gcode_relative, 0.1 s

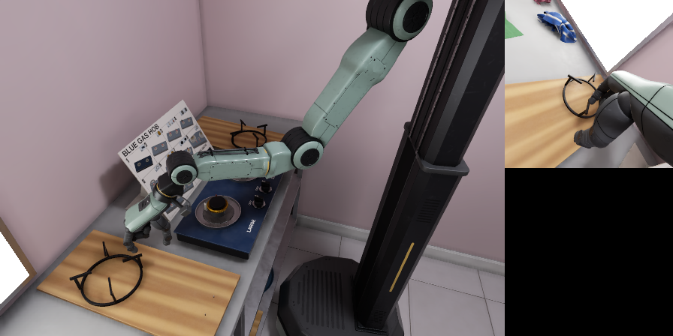R 666 347 130, -1 -1 -100, 89 45 -2, 45, tips 19 12 149, 19 100 150, 8 53 90, -13 48 80. Base. Camera 293 899 865, 12 -79 -61, -99 -16 1

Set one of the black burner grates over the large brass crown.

G91 G1 X15.5 Y1.7 Z-0.9 A0.0 B-0.3 C2.0 S44.9
